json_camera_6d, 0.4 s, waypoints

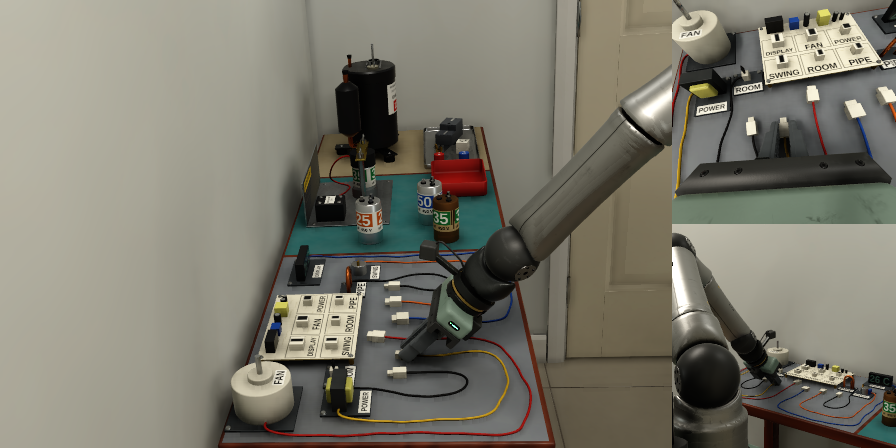R 111 189 1232, -60 66 44, 19 -42 89, 13. Camera 700, -8 -91 -41
{"arm": {"position": [0.111, 0.189, 1.232], "rotation": [-0.773, -0.622, -0.124, 0.192, -0.417, 0.888], "gripper": 0.013}}

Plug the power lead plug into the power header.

{"arm": {"position": [0.105, 0.168, 1.229], "rotation": [-0.780, -0.617, -0.103, 0.202, -0.404, 0.892], "gripper": 0.000}}
